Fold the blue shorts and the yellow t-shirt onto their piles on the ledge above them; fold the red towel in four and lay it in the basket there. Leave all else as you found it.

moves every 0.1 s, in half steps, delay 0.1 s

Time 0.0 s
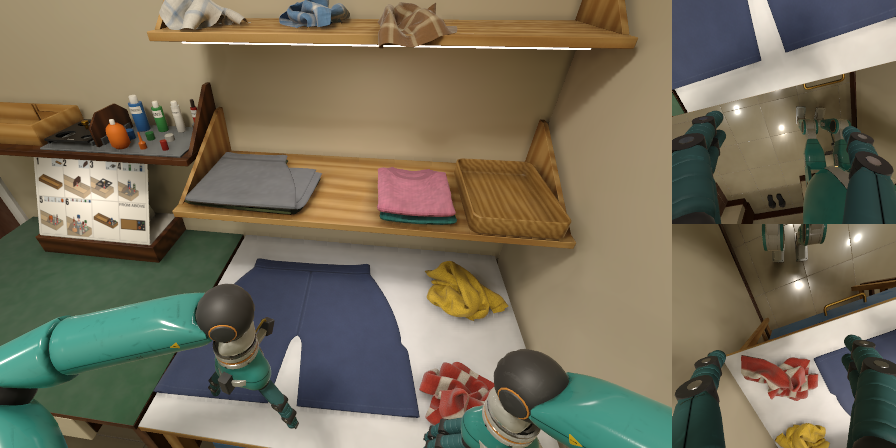C538 R552651294500600500409500542126t500425646i512574647m488574647e588567234 L463651318499600500591501458126t500575645i512426647m488426647e393606301

hold
B501501500
B502504500
B504509500
B507513500
B509517500
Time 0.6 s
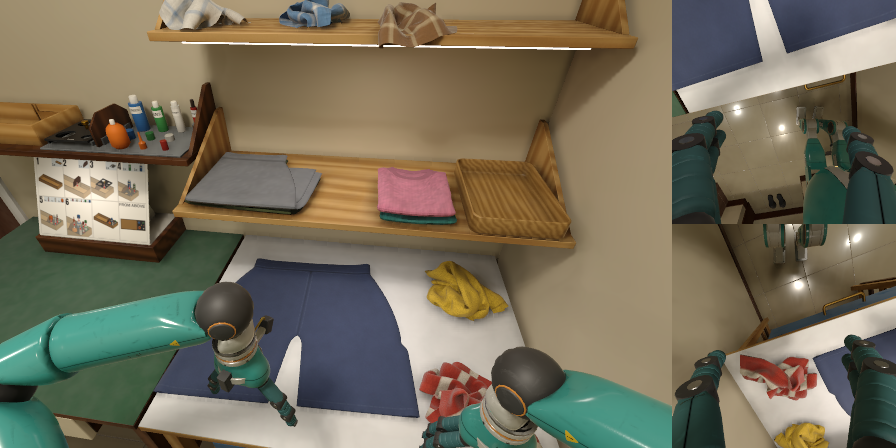C538 R551651295500600500409500542126t500425646i512574647m488574647e587567236 L462651319499600500591501458126t500575645i512426647m488426647e391606302

B511520500
B513524500
B514527500
B515530500
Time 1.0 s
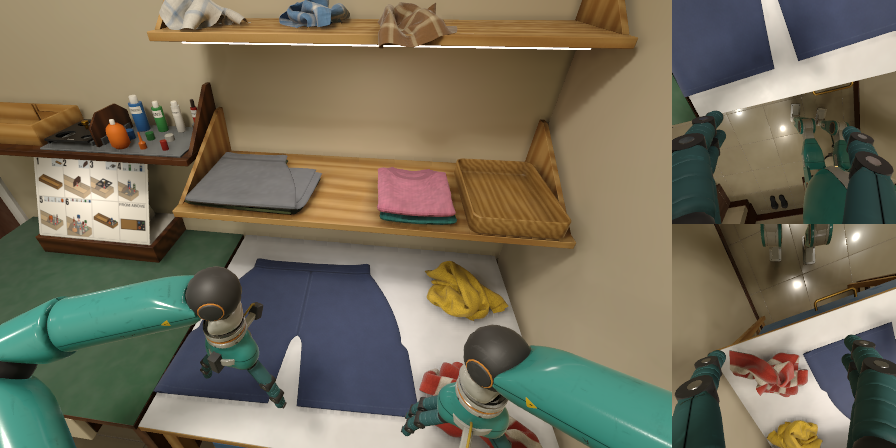C538 R545651303500600500409500542126t500425646i512574647m488574647e581567244 L456651327499600500591501458126t500575645i512426647m488426647e386606310

B517532500
B518534500
B519536500
B519537500
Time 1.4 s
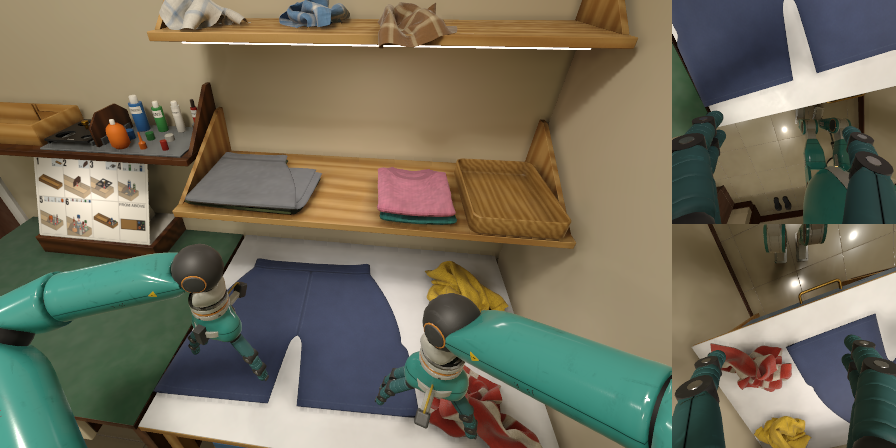C538 R535651316500600500409500542126t500425646i512574647m488574647e571567256 L446651339499600500591501458126t500575645i512426647m488426647e376606323

B519537500
B519537500
B520537500
B519536500
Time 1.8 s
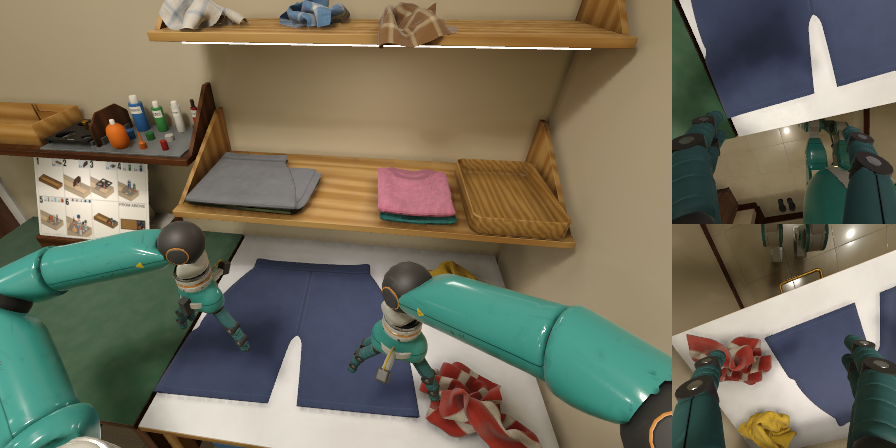C538 R523651330500600500409500542126t500425646i512574647m488574647e560567271 L435651354499600500591501458126t500575645i512426647m488426647e364606337

B518535500
B517533500
B516531500
B515528500
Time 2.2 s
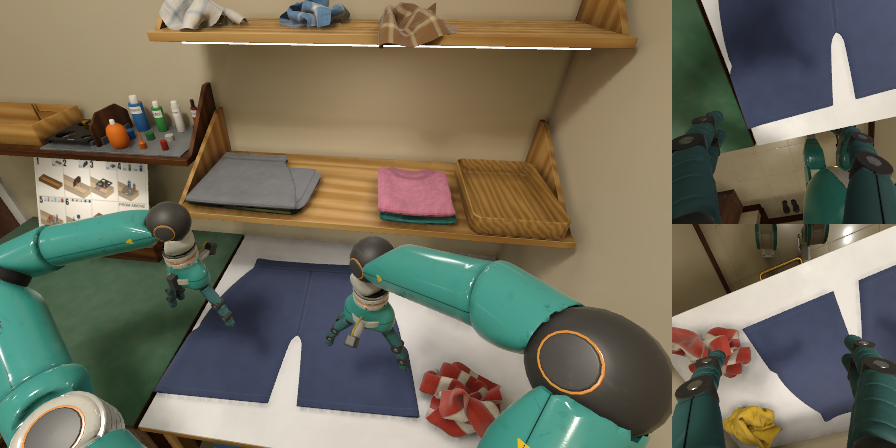C538 R512651344500600500409500542126t500425646i512574647m488574647e549567285 L424651368499600500591501458126t500575645i512426647m488426647e354606351

B513525500
B511521500
B509518500
B508514500
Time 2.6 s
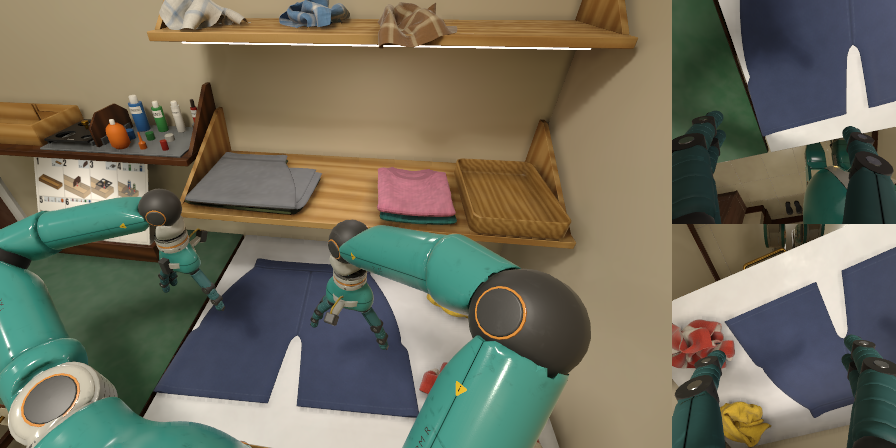C538 R505651355500600500409500542126t500425646i512574647m488574647e541567295 L416651378499600500591501458126t500575645i512426647m488426647e346606361

B506510500
B503506500
hold
hold
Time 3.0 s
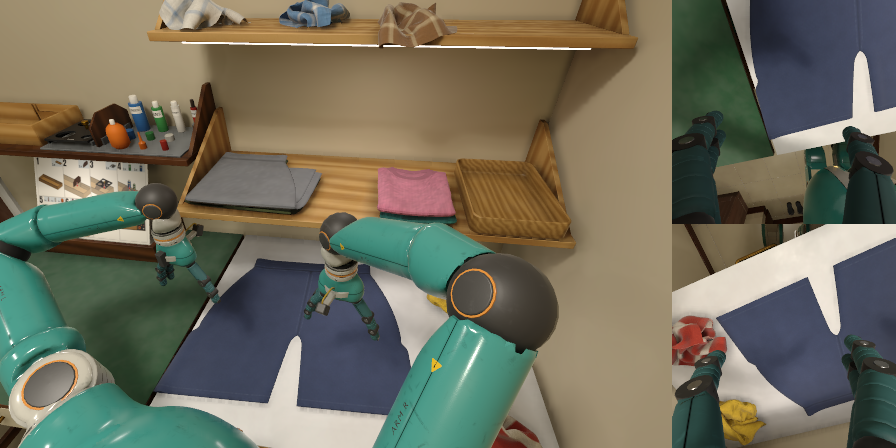C538 R501651359500600500409500542126t500425646i512574647m488574647e538567299 L413651383499600500591501458126t500575645i512426647m488426647e343606366

hold
hold
hold
hold
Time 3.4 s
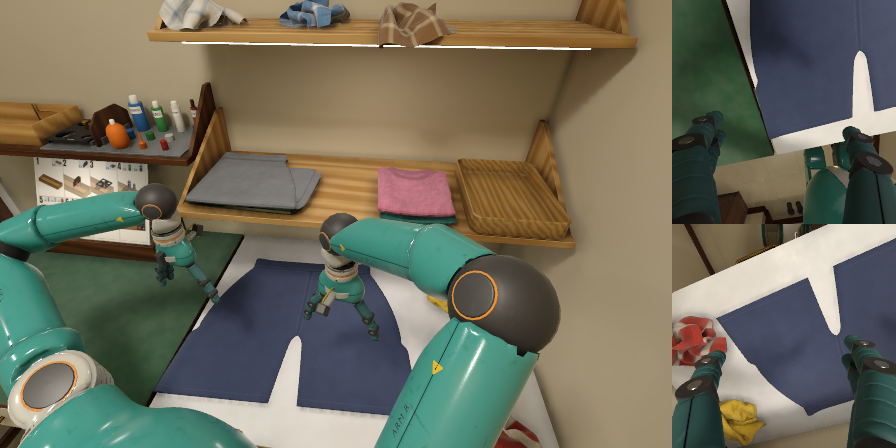C538 R502651359500600500409500542126t500425646i512574647m488574647e538567299 L413651382499600500591501458126t500575645i512426647m488426647e343606365

hold
R493504499502492501500t500501500i500499500m500499500 L502504501503498500500t500498500i500502500m500502500
R484508500503484503500t500510500i500490500m500490500e512512507 L503510505504498498500t500490500i500510500m500510500
R480512499503482503500t500512500i500488500m500488500e518520512 L505514507505498497500t500488500i500512500m500512500
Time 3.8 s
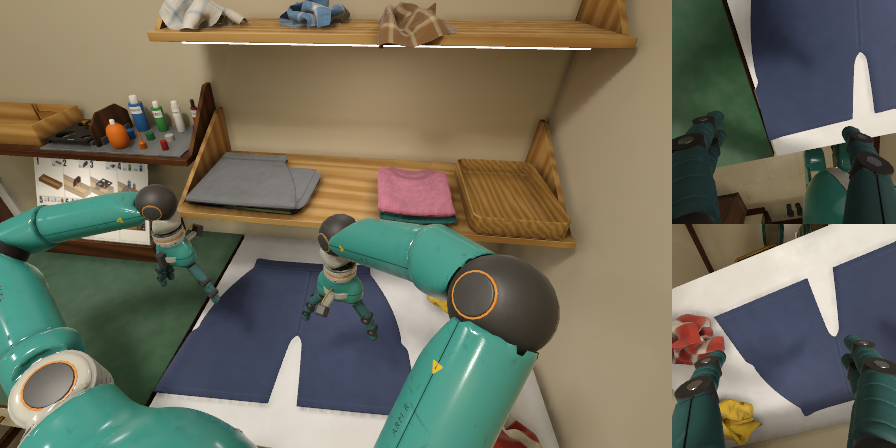C538 R500652359499600501408499538126t500426646i512573647m488573647e538567299 L413652383500600502591501458126t500574646i512428647m488428647e343606365

R480512499504480501500t500511499i500489499m500489499e520522514 L505514507507496498500t500489500i500511500m500511500
R477512499504478501500t500508499i500490499m500490499e521524515 L505516507507496498500t500492500i500511500m500511500
R477512499505476504500t500506500i500489500m500489500e520526516 L504516508507496498500t500494500i500511500m500511500
R474516500505474504500t500506500i500488500m500488500e520528516 L504518508510496498500t500495500i500511500m500511500
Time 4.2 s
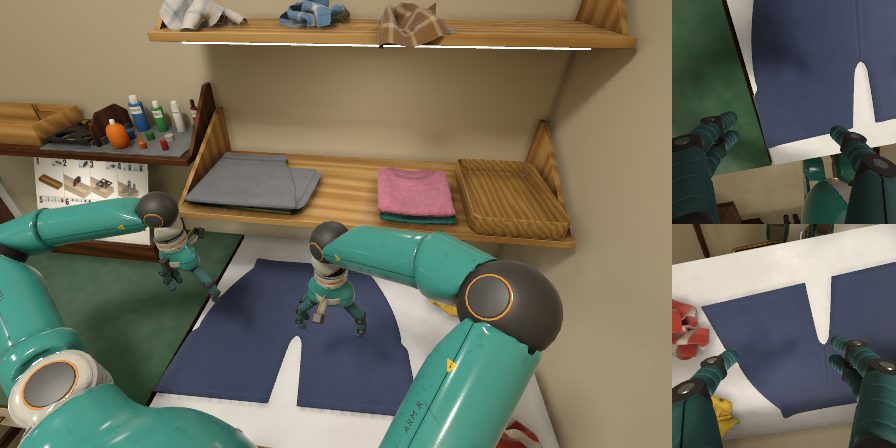C538 R496654359498600504403497523100t500440645i512557646m488557646e542571302 L414655384501600506592501461099t500560646i512443647m488443647e342607365

R473516498505472504500t500506500i500488500m500488500e518530520 L506518508510496498500t500494500i500511500m500511500
R472516500505472504500t500507500i500489500m500489500e515528520 L506520508508496496500t500493500i500511500m500511500
R470516499507470504500t500508500i500495500m500495500e509522518 L506520508508496496500t500492500i500504500m500504500
R467518499507470504500t500509500i500496500m500496500 L505522509510494498500t500491500i500504500m500504500
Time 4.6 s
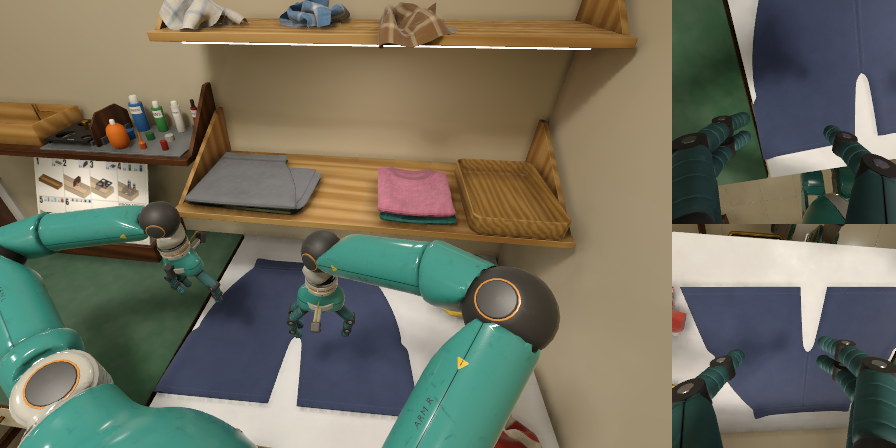C538 R490658359494600507400494502079t500448646i512543647m488543647e546578307 L416659386503599513593502464079t500552646i512456647m488456647e341608365

R467518499506468505500t500509500i500498500m500498500 L507522511511494496500t500491500
R467518499506466505500t500504500i500493500m500493500 L507522511511494496500t500497499i500506499m500506499
R467518499507466504500t500499500i500499500m500499500 L507524511511494496500t500501500i500501500m500501500
R466520501507466504500t500504500i500498500m500498500 L507524511513494497500t500497500i500503500m500503500
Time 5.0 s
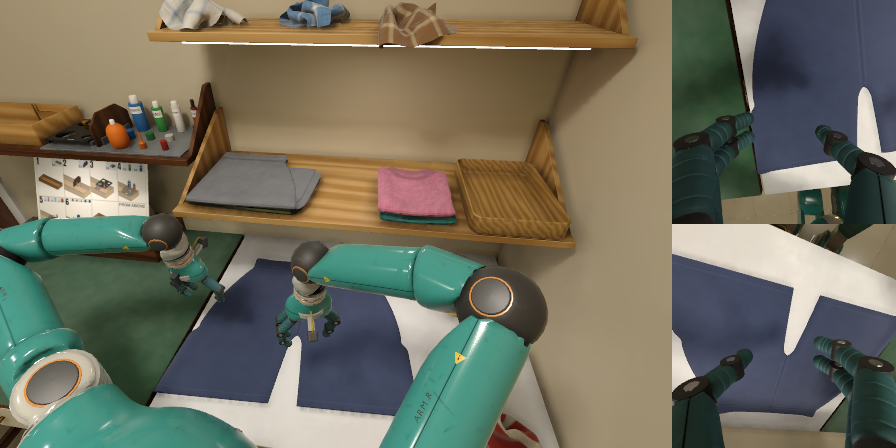C538 R482662358489599510403492476066t500456646i512539647m488539647e546581310 L417664389505598521595502468067t500544646i512460646m488460646e341608365

R464520499506466505500t500502500i500502500m500502500 L507524511513494497500t500497500i500499500m500499500
R464520499505466504500i500502500m500502500 L508524512511496496500i500499500m500499500
R466520501507464504500 L510524510511496496500
R466520501507464504500 L507524511511494496500
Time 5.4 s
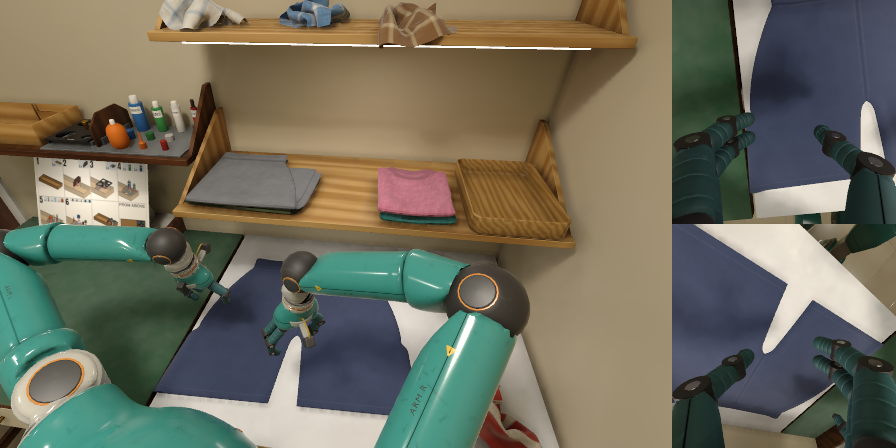C538 R474666358484598511413491451065t500458646i512540647m488540647e544585315 L419670392506595530596503472065t500542646i512460647m488460647e342610366

R464520499507466504500 L507524511511494496500
R464520499507466504500 L507524511510494498500
R467520499506466505500 L508524509511494496500
R469518500506466505500 L508524509511494496500
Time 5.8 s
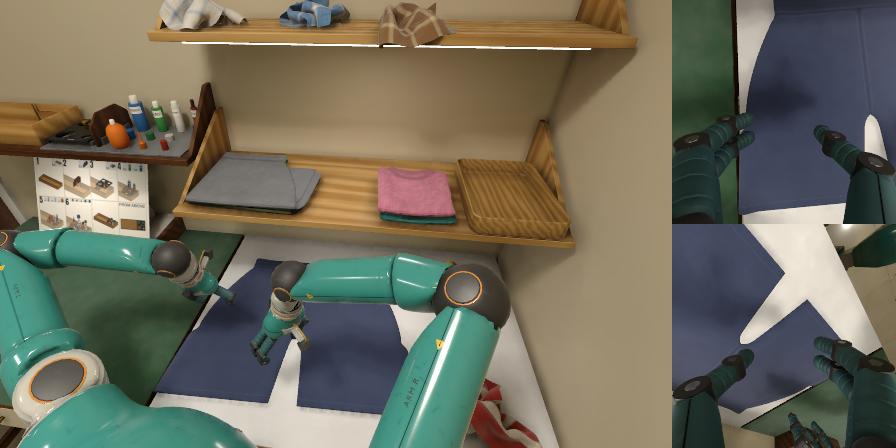C538 R467671358478597511430492429066t500458646i512540647m488540647e542589320 L420675394507592538597502477065t500542646i512459647m488459647e343611368

R469518500507468504500 L507522511510496498500
R473516501506474502500e487512515 L508520509508498499500e509528515
R477512499503478503500e490510512 L508516506508498499500e505550517
R480510499503480503500 L505514504507496498500e497568516
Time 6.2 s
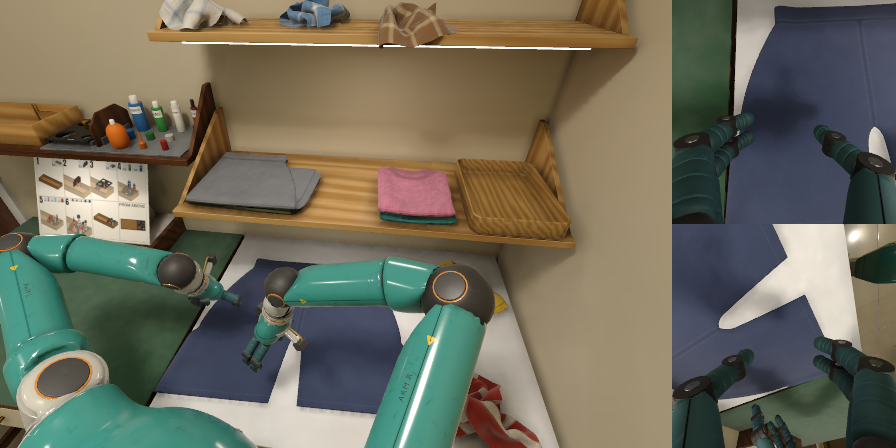C538 R460674358474596510447494415066t500458646i512541647m488541647e540593324 L422679396507589545598502480066t500542646i512459647m488459647e345615371

R477512499505476504500e498508509 L505516507508496496500e500576513
R473514501506474502500e492520516 L504520508508496496500e502584510
R473516501506474502500e490526518 L505520507508496496500e508584506
R476516501505476504500 L505518507507496498500e509582505
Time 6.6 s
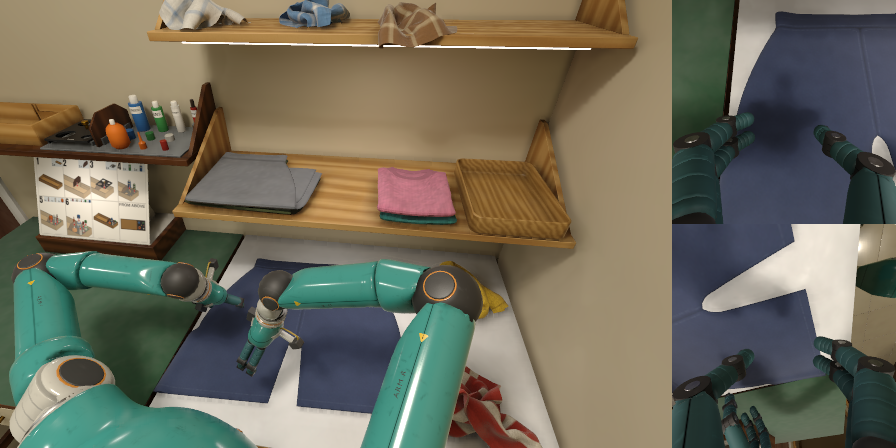C538 R455677358470595508464496407066t500458646i512541647m488541647e538597327 L423683398508586550598501483066t500542646i512459647m488459647e345631374

R479512501505478504500 L505516507507496498500e512574502
R480512499504478501500 L505516507507496498500e510562500
R480512499504480501500 L505514507507496498500e508548499
R483510499503484503500 L503512505507498498500e508534496
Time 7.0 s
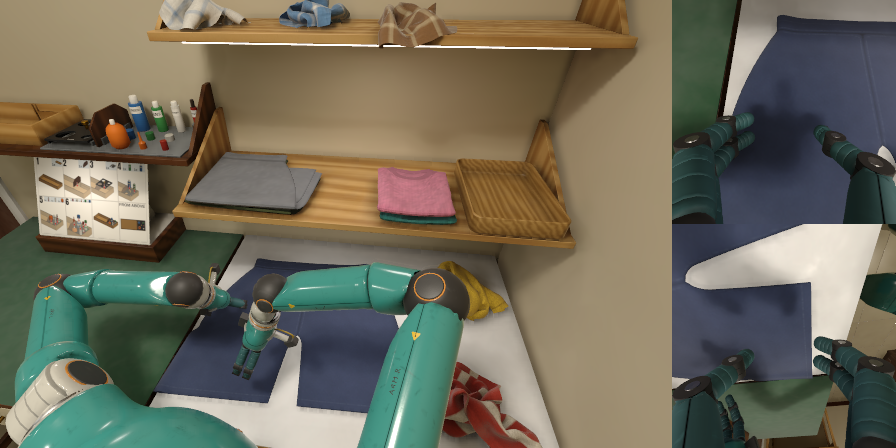C538 R450680358467594505481499402066t500458646i512541647m488541647e536601330 L424686400508583555599500486066t500542646i512459647m488459647e347647374

R490504500 Le504520495
R497502500500498500500
hold
R500502500500500500500
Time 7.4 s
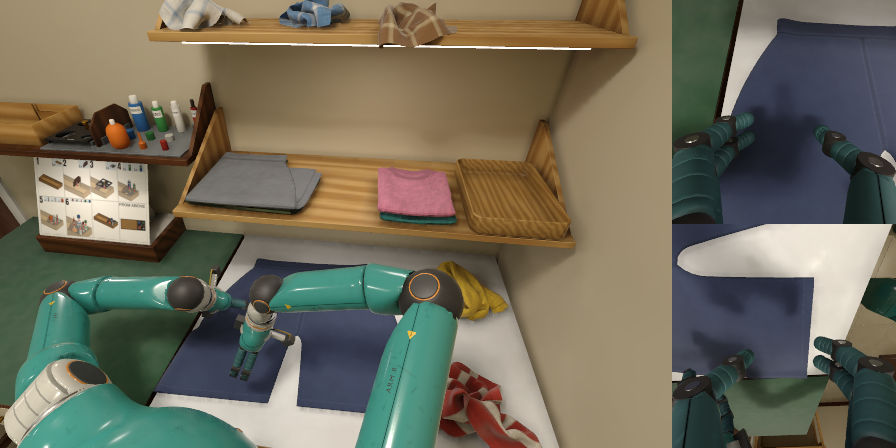C538 R448681358466594504487500401066t500458646i512541647m488541647e534603332 L424687400508582557599500486066t500542646i512459647m488459647e347652373

L502502504
R484504500 L509504523497500500500
R467510502 L515506545
R455514505 L518510564494500501500
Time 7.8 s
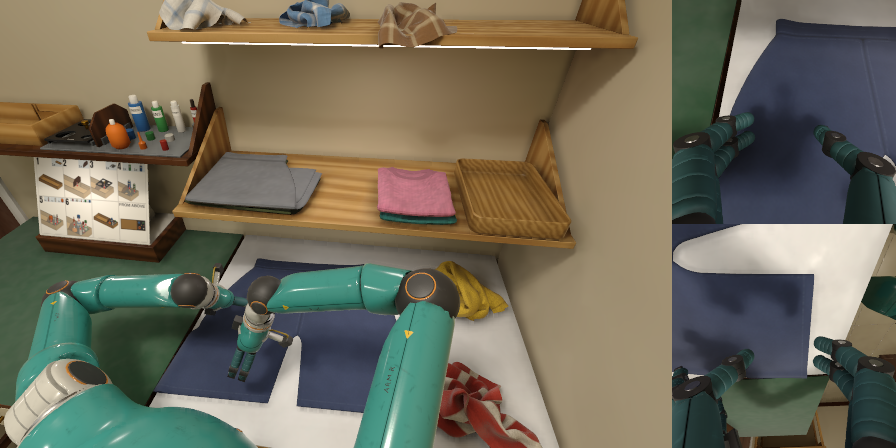C538 R446682358466594505486500401066t500458646i512541647m488541647e533603332 L426688404508583556599500486066t500542646i512459647m488459647e348653374

R448518504 L522512575493500502500
R441518503 L527512581493500502500
R439518505 L528512585494500501500
R442518504 L525512583494500501500
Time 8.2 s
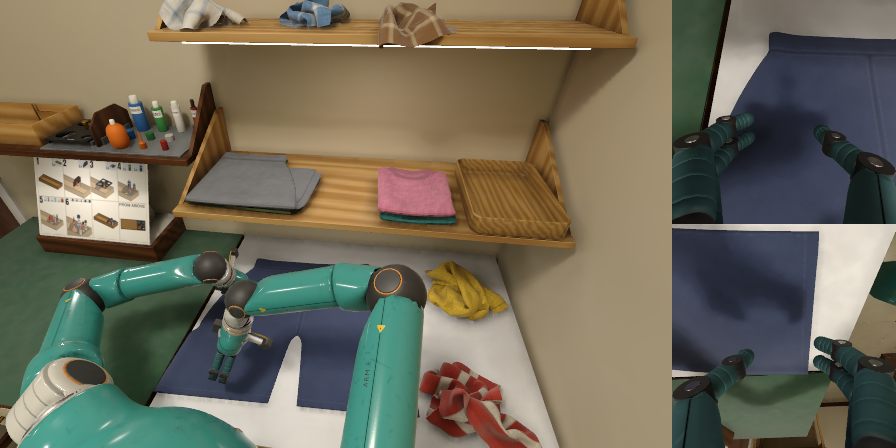C538 R434686359467594504486500401066t500458646i512541647m488541647e523605337 L430691420506586551599500487066t500542646i512459647m488459647e354655378

R445518504 L525512577494500501500
R452516502 L522510567494500501500
R460512501502498501500 L517506555496500499500
R479506501 L509502530
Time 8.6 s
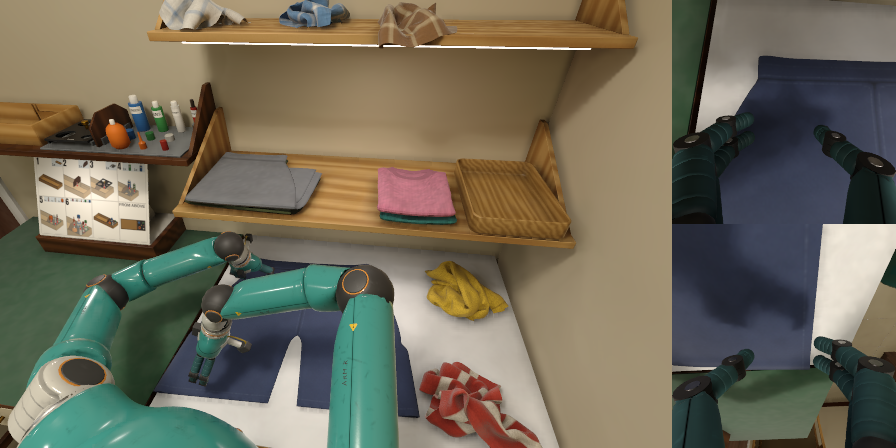C538 R422689360467594504487500401066t500458646i512541647m488541647e511609340 L435693437506588547599500487066t500542646i512459647m488459647e364656382

hold
R500500500 L500500500
hold
R494502501 L499502504499500502500
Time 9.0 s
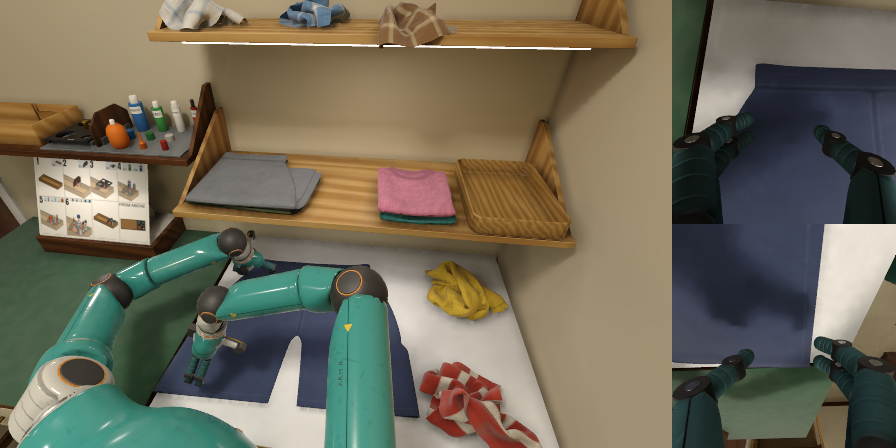C538 R421690360466594505487500401066t500458646i512541647m488541647e508610340 L436694439506588547599500487066t500542646i512459647m488459647e366656383

R473514504497500500500 L504508524496500505500
R447526508494502501500 L510516547493500505500
R426536512494502501500 L515524567489500507500
R416540511494500501500 L516526575488500508500
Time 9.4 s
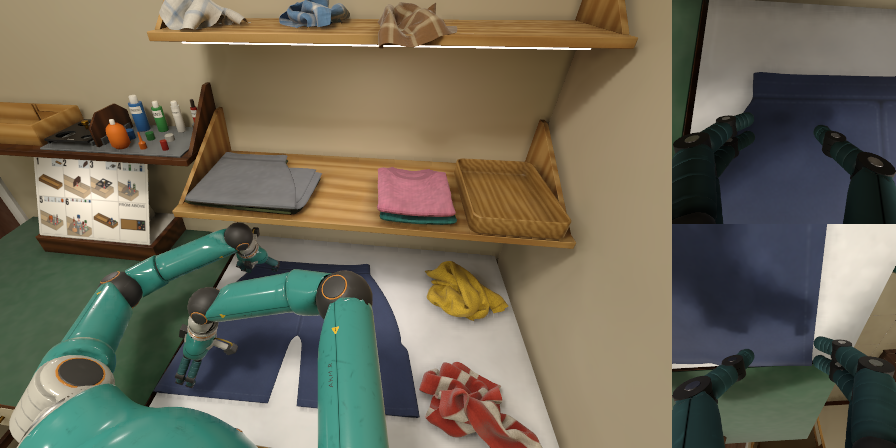C538 R413694361466594502487498401066t500458646i512541647m488541647e503613341 L437696446503590543599502487066t500542646i512459647m488459647e371656385

R421538511493500502500 L516522570489500507500
R436532509 L513518557492500506500
R465518505499500502500 L509510533496500505500
R489506501
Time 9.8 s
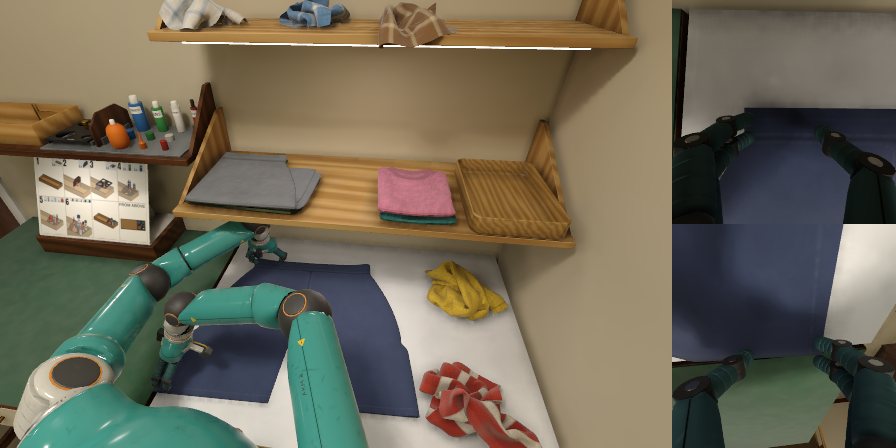C538 R397701363465594498487493401066t500458646i512541647m488541647e486625341 L439702460498594535599506487066t500542646i512459647m488459647e386654389

L500500500
hold
L499502502
R500506500 L500508500
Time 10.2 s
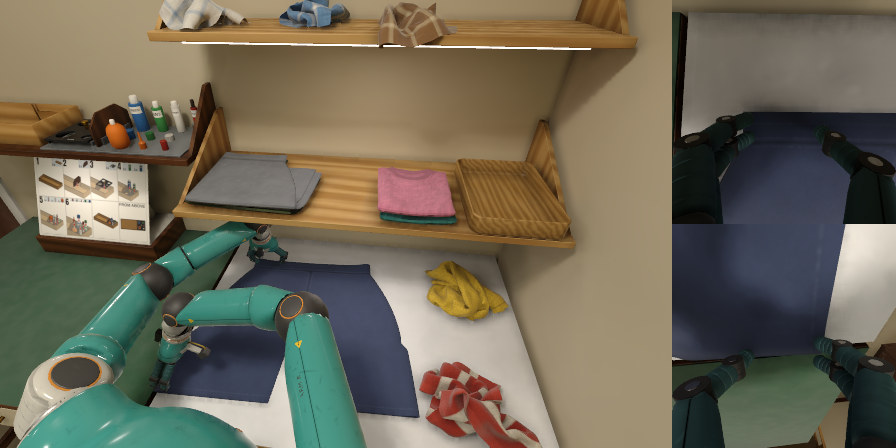C538 R396702363465594498487493401066t500458646i512541647m488541647e484626341 L440702460498594535599507487066t500542646i512459647m488459647e388654389

R500512500 L500512500
R500510500 L500510500
hold
hold
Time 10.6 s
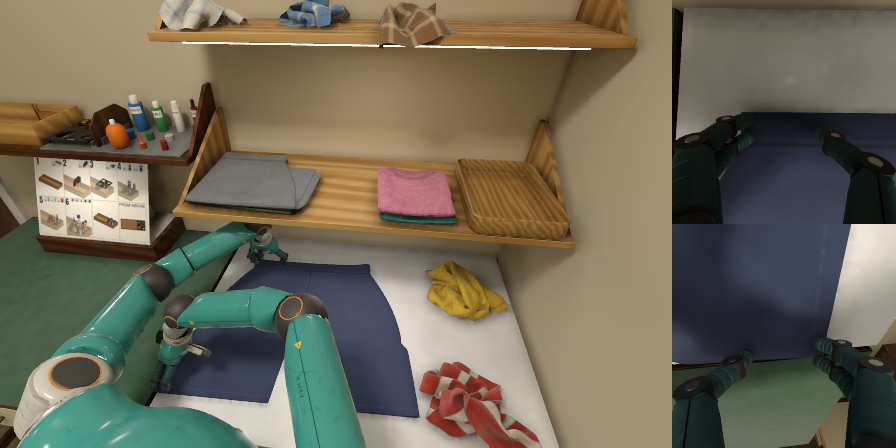C538 R396703363465594498487493401066t500458646i512541647m488541647e484627341 L439704460498594535599507487066t500542646i512459647m488459647e388655389

hold
R500504500 L500502500
R500506500 L500506500
R500506500 L500506500
hold
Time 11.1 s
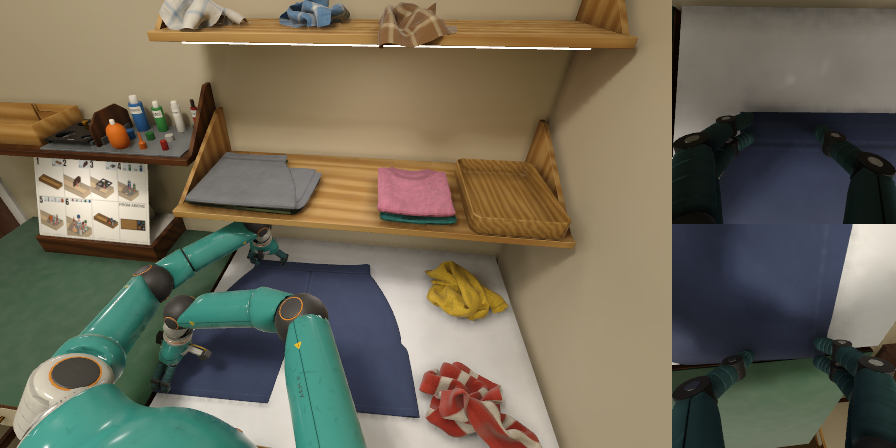C538 R396704363465594499487494401066t500458645i512541647m488541647e484627341 L440704460498594535599507487065t500542646i512459647m488459647e388655389

hold
hold
Le497490503
Le493480505
Rt500504500i500496500m500496500 Lt500496500i500504500m500504500
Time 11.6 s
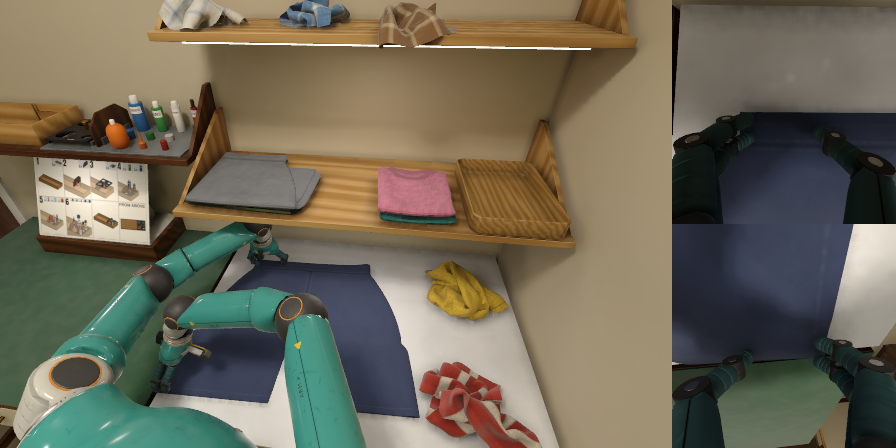C538 R396704363465594499487494401066t500458645i512541647m488541647e484627341 L440704460498594535599507487065t500542646i512459647m488459647e388654389

R500504503t500505500i500495500m500495500 L502502501t500495500i500505500m500505500e500488503
R502504504497500500500m500495500 L504504501t500495500i500505500m500505500
R502504504t500505500i500495500m500495500 L506502499t500495500i500505500m500505500
R501504506497500500500t500505500i500495500m500495500 L507502498500500503500t500495500i500505500m500505500
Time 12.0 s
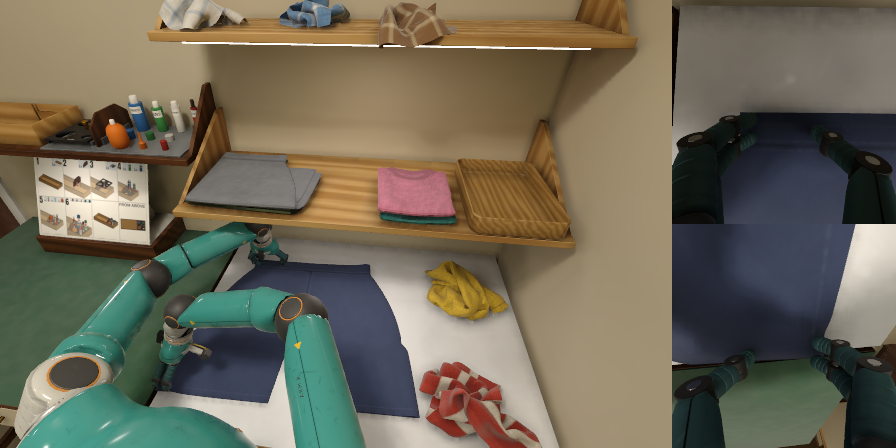C538 R397704364465594499487494401060t500461645i512538647m488537647e484627341 L440705460498594535599507487058t500538646i512463647m488463647e387652390

R501504506t500505500i500495500m500495500 L506500499t500495500i500505500m500505500
R502504504496500499500t500505500i500495500m500495500 L507500501t500495500i500505500m500505500
R502504504t500505500i500495500m500495500 L508500499499500502500t500495500i500505500m500505500
R501506506497500500500t500505500i500495500m500495500 L507502498500500503500t500495500i500505500m500505500
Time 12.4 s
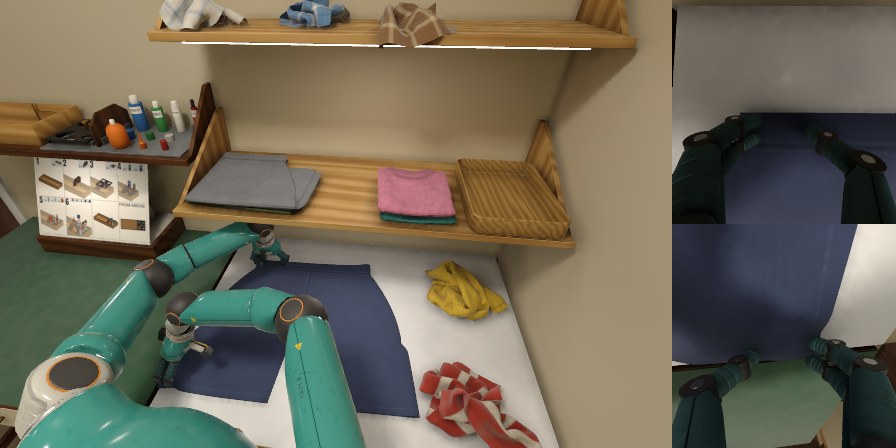C538 R397704365465594497487492401050t500466645i512534647m488531647e484628341 L441705460497594535599508487047t500532646i512469647m488467647e389652390

R502506507497500500500t500505500i500495500m500495500 L507502498t500495500i500505500m500506500
R502506504496500499500t500504500i500495500m500495500 L506500499500500503500t500495500i500505500m500506500
R502506504496500499500t500504500i500495500m500495500 L506500499t500495500i500505500m500506500
R502506504t500504500i500495500m500495500 L507502501500500503500t500495500i500505500m500506500
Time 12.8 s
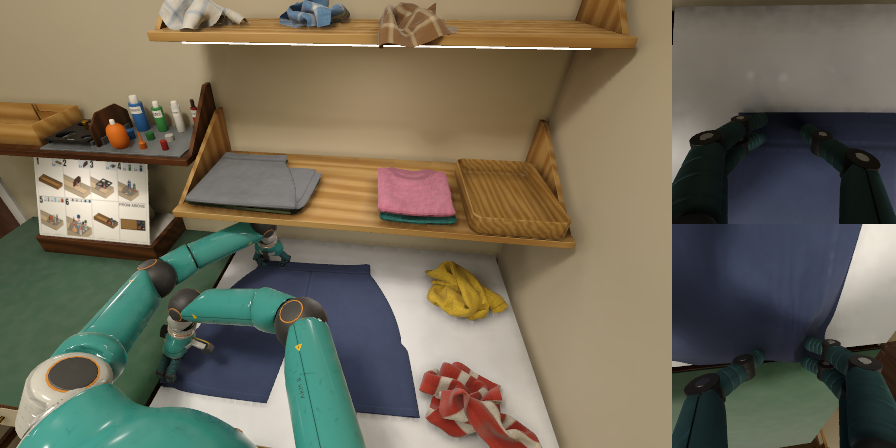C538 R397704367465594496487491401039t500471645i512529647m488525647e484629341 L443705460495594535599510487036t500527646i512475647m488473647e391651390

R502506504494500501500t500504501i500495500m500495500 L507502501500500503500t500495500i500505500m500506500
R502506504t500504501i500495500m500495500 L507500501500500503500t500495500i500505500m500506500
R502506504494500501500t500504501i500495500m500495500 L507500501502500504500t500495500i500505500m500507499
R502506504494500501500t500505500i500494500m500495500 L508500499502500504500t500494500i500505500m500507499
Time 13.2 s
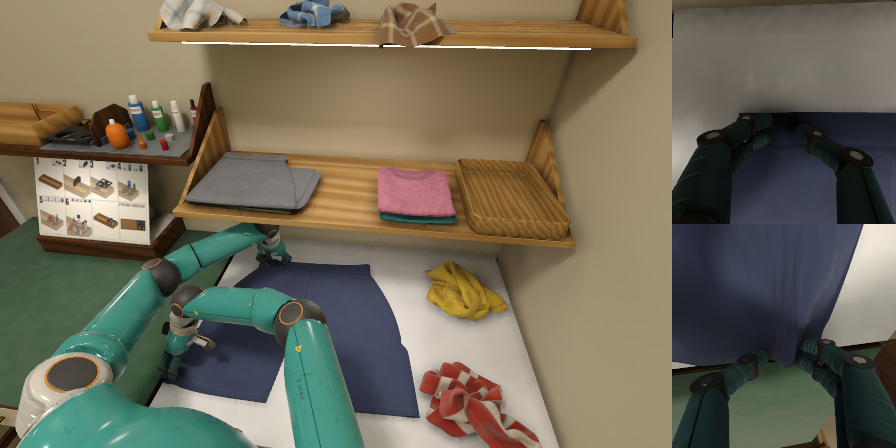C538 R397703368464593494487489402029t500476645i512524647m488520647e483631341 L444705460493593535598512487025t500521646i512480647m488477647e393651390

R502506504t500505500i500494500m500495500 L506500499t500495500i500505500m500507500
R502506504496500499500t500505500i500494500m500495500 L506500499t500495500i500505500
R502506504t500505500i500494500m500495500 L506500499t500494500i500505500m500506500
R502506504t500505500i500494500m500495500 L506500499t500494500i500506500m500507499
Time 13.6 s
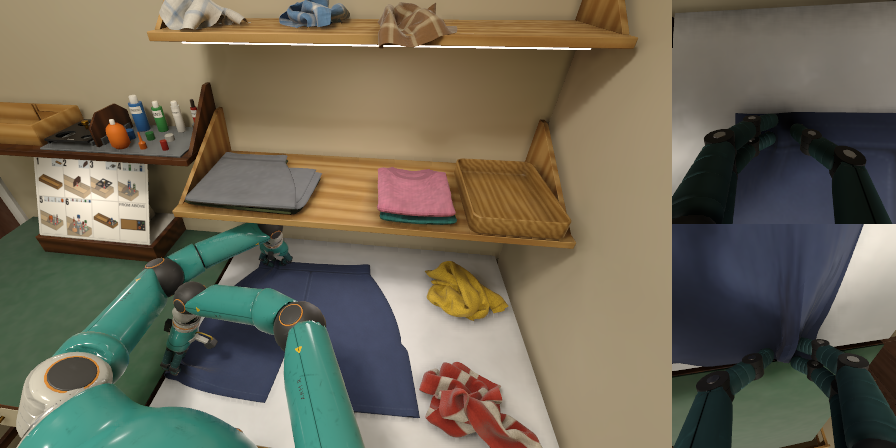C538 R397703370464593492487486402018t500481645i512518647m488514647e483632341 L446705460492593536598514487013t500515646i512486647m488484647e395651390

R502504504t500505500i500493499m500495500 L506500499t500494500i500506500m500507499
R501504506t500505500i500493499m500494500 L506500499t500494499i500506499m500507499
R501504506t500505500i500493500m500494500 L506500499t500493499i500506499m500506499e505488504
Rt500505500i500494500m500494500 L504500501i500506500m500506500e502484504
